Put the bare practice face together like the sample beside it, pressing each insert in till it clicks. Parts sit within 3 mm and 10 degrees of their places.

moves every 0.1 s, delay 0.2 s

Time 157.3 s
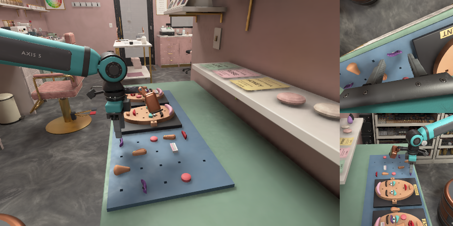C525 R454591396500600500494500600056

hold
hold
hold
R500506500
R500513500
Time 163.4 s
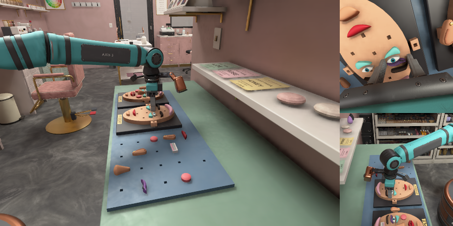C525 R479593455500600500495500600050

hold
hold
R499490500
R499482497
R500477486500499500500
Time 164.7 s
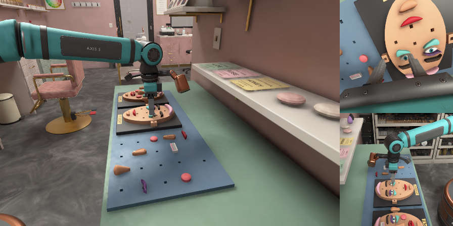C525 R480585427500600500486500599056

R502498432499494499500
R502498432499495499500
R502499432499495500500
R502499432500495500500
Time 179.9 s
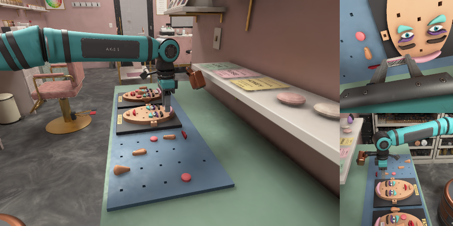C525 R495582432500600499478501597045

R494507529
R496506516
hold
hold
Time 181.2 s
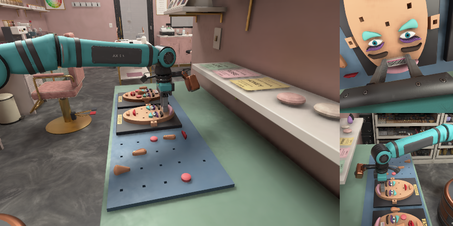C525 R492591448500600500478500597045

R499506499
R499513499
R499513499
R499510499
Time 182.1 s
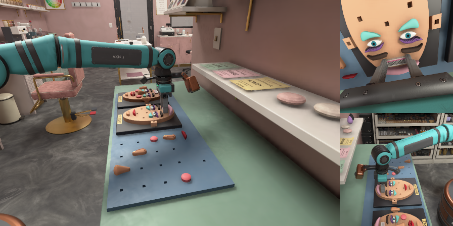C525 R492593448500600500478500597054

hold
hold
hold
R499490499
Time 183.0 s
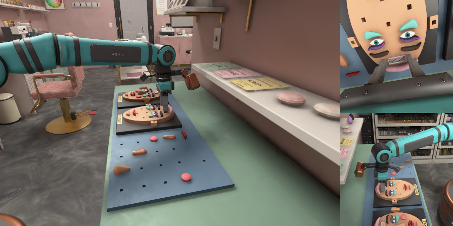C525 R492588447500600500477500597051

R513507444
R516512443
R521517446
R526518451500500500500
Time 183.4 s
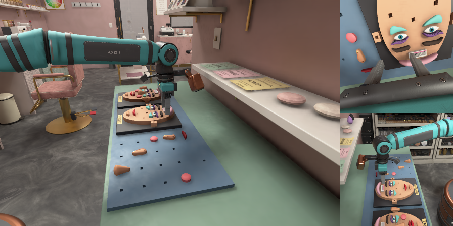C525 R495586431500600500478500597064

R530516459
R532513467
R529508478
R525504486
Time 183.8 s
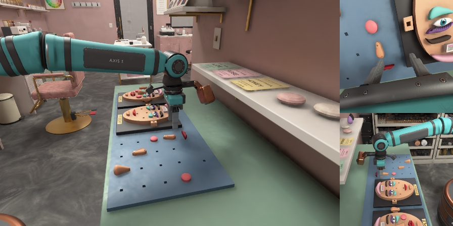C525 R504593412500600500478500597064

R515500493
hold
hold
hold
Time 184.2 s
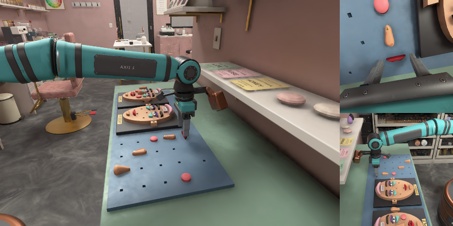C525 R513596408500600500478500597064

hold
R499505499
R499511499
R499514499
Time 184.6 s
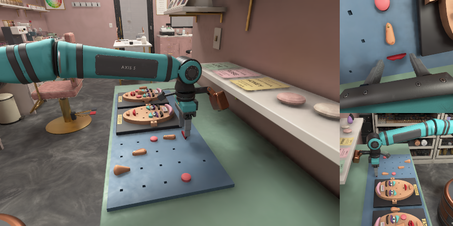C525 R513595407500600500478500597064

R499512499
R499506499
R499502499
hold
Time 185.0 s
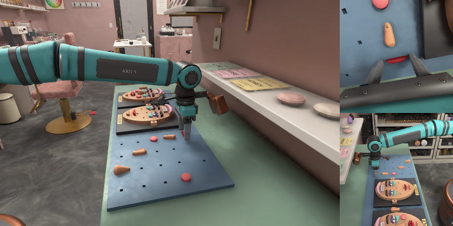C525 R513600407500600500478500597064

hold
R499498499500500500460
R499498499500500500460
R499498499500500500460
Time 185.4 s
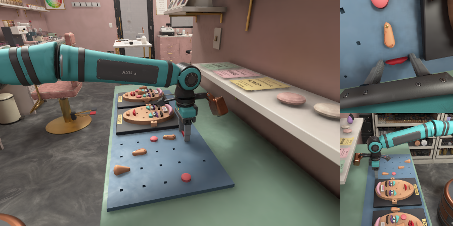C525 R513601407500600500478500597064

R499499499500500500490
R500499499500500500490
R500499499500500500490
hold
R499498499
hold
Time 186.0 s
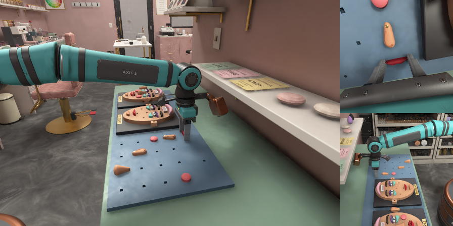C525 R513601407500600500478500597053

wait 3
R499489499
R497480500
R485478504
R471483510
R458486517
R452484522
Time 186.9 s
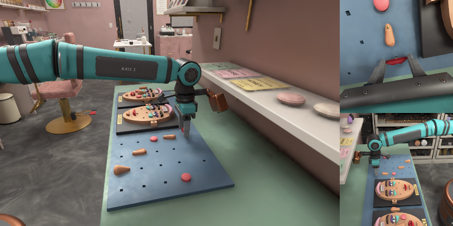C525 R511596408500600500478500597053

R449482527
R448481529
R448482531
R449482532
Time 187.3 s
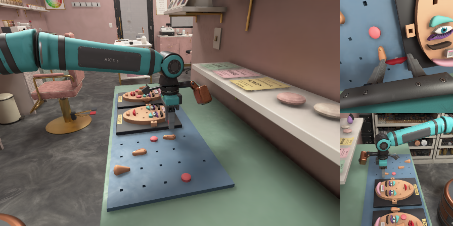C525 R496591416500600500478501597053

R450484533
R451487533
R454490531
R459495528
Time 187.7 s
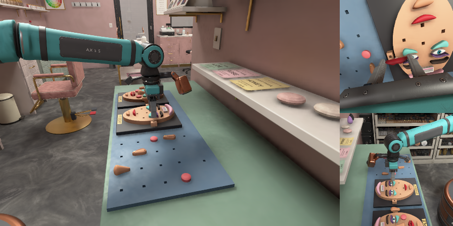C525 R479586427500600499478501597053

R468500522
R477503516
R487504508
hold
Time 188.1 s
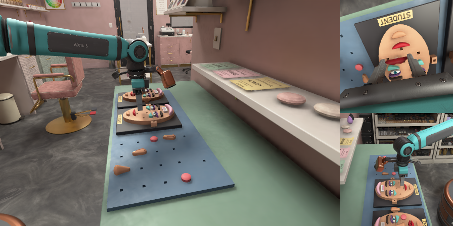C525 R465584438500600499478501597053

hold
R499498499
hold
R499499499
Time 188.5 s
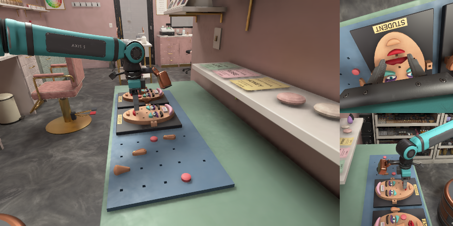C525 R462585441500600500478500597053

R499506499
R499514499
R499517499
R499514499
R499507499
hold
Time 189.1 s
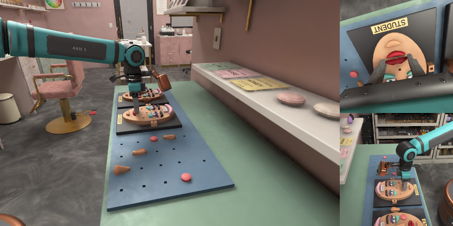C525 R462589441500600500478500597053

hold
hold
R499507499
R499513499
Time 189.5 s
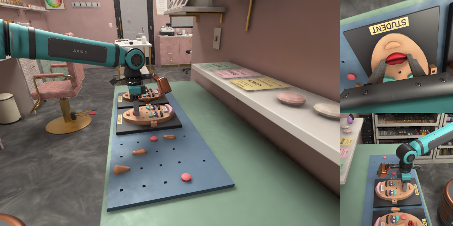C525 R462591441500600500478500597053

R499513499
R499510499
R499505499
R499500499500500501510
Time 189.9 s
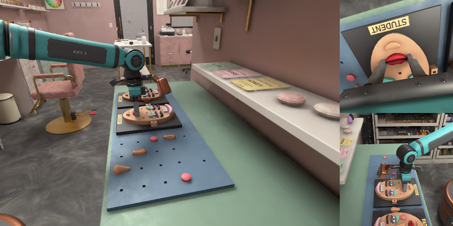C525 R462592441501600500478500597053

R499498499500500500506
hold
hold
hold
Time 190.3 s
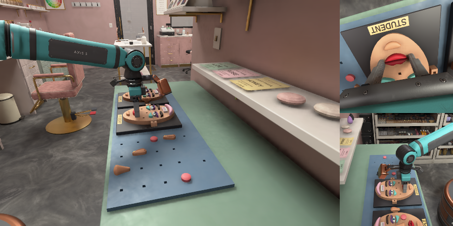C525 R462593441500600500478500597059

hold
R499490499
R500482497
R505477489
R512480477500500500479
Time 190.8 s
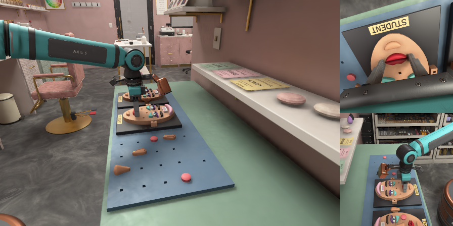C525 R462591441500600500478500597059

R521486464
R526491454
R529495448
R530497446
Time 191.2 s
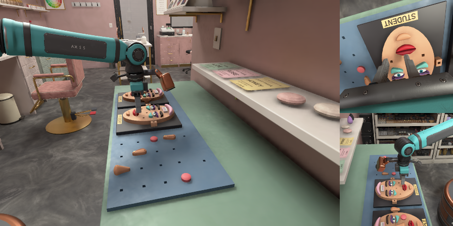C525 R466585433500600500478500597038

R530499445
R530502447
R526511453
R521520463
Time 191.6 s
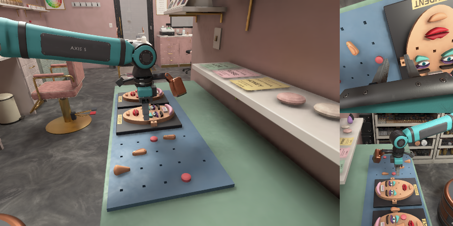C525 R477585414500600500478500597038

R513525476
R507522487
R502514494
hold
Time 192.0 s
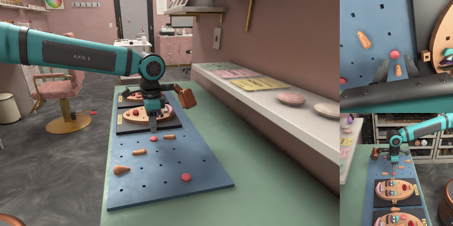C525 R483593401500600500478500597038

hold
R499499499
hold
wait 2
R499506500
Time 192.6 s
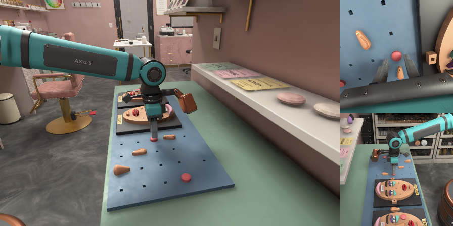C525 R484595401500600500478500597038

R499513500
R499516499
R499514499
hold
hold
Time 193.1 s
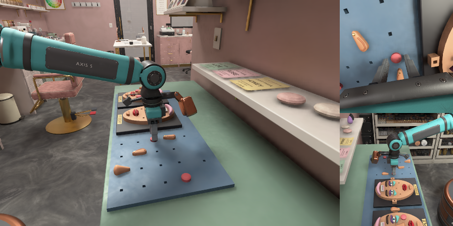C525 R484599401500600500478500597038

hold
hold
R499499499500500500462
hold
hold
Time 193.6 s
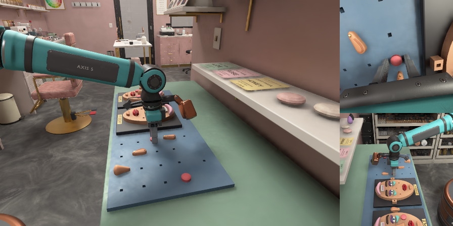C525 R483601401500600500478500597038

hold
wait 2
R500489499
R499478500
R498466503
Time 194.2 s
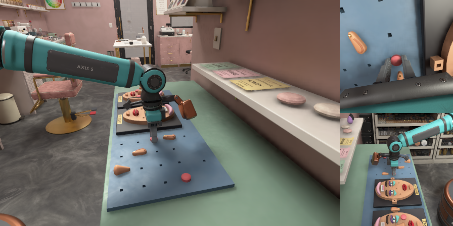C525 R483601401500600500478500597026

R495460508
R491460521
R486463534
R481475547
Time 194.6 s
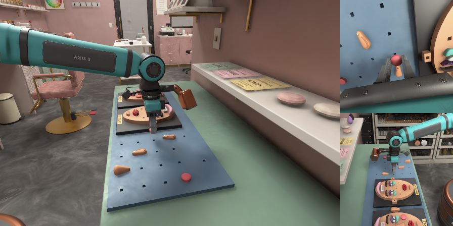C525 R483590403500600500478500597026

R478487554
R477496557501500500500
R477498558
R476498558
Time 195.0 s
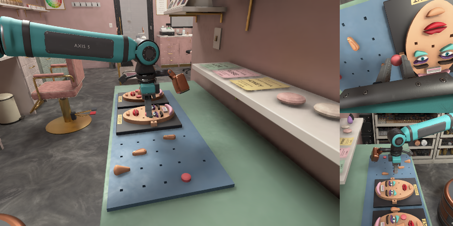C525 R477582419500600499478501597026

R476499557
R478501553
R481503547
R485506536
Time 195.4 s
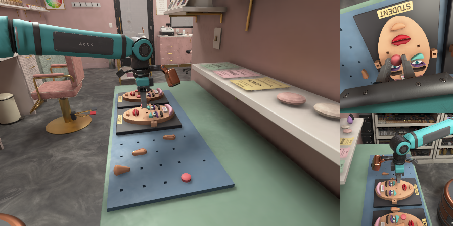C525 R470582440501600500478500597026

R489507525
R493504513
R497502505
hold
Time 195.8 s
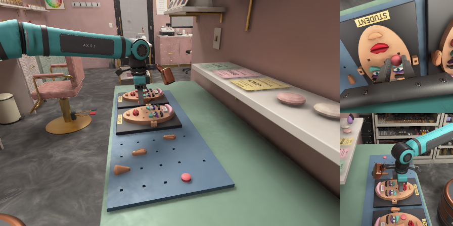C525 R465585453500600500478500597026

hold
hold
R499506499
R499514499
R499517499
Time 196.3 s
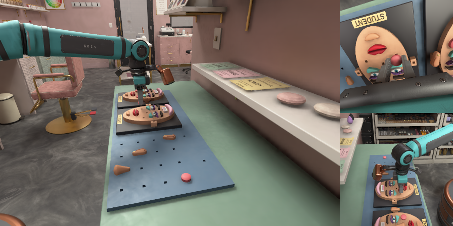C525 R465585454500600500478500597026

R499514499
R499507499
hold
hold
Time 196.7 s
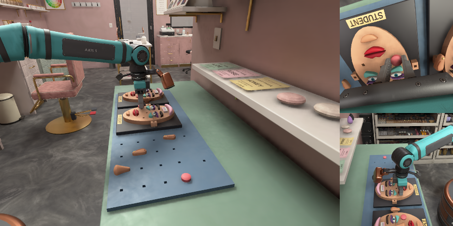C525 R465590454500600500478500597026

hold
R499506499
R499513499
R499513499
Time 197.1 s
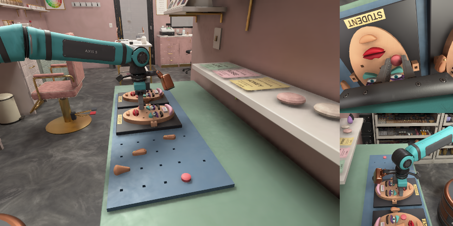C525 R465591454500600500478500597026

R499510499
R499505499
R499500499499500501510
R499499499500500501506
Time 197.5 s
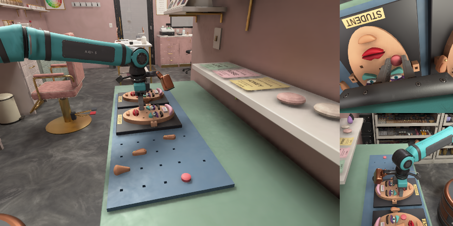C525 R465592454501600501478500597026

hold
hold
hold
hold
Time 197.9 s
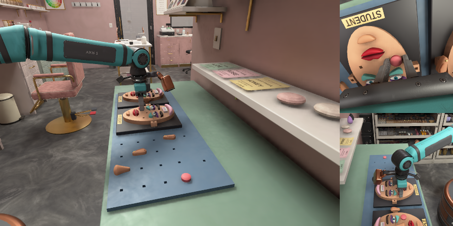C525 R465593454500600500478500597032

hold
R499490499
R500482497
R505477487
R511479474500500500506
